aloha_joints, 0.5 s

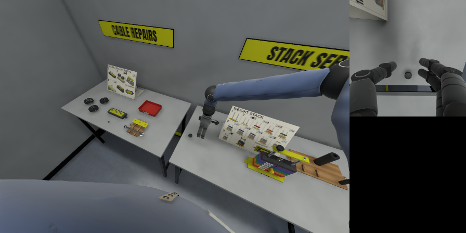R joints 94 10 -119 100 -63 -1 0, 676 56 126, -1 -3 -100, -100 3 1, 55, tips 0 -40 177, 15 38 178, -15 38 178. Torso joints 890. Base. Camera 129 30 883, 59 29 -75, 43 -90 0
[1.637, 0.180, -2.084, 1.739, -1.094, -0.010, -0.001, 0.36, 0.000, -0.040, 0.177, 0.015, 0.038, 0.178, -0.015, 0.038, 0.178, 0.890, 0.000, 0.000, 0.000]

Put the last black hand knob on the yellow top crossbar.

[1.565, 0.036, -2.118, 1.587, -1.027, -0.023, -0.197, 0.36, 0.000, -0.040, 0.176, 0.015, 0.038, 0.178, -0.015, 0.039, 0.178, 0.892, 0.000, 0.000, 0.000]
